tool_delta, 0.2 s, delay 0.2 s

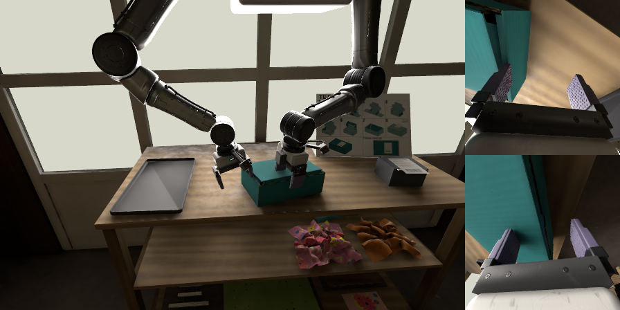R 172 380 644, -4 99 12, 31 13 -94, 86. L 1 397 662, 20 98 7, -92 22 -32, 94. Base. Camera 480, -1 43 90, 100 2 0

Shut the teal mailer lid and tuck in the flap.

R502505512496500500499 L501500505497500501501 B500500500
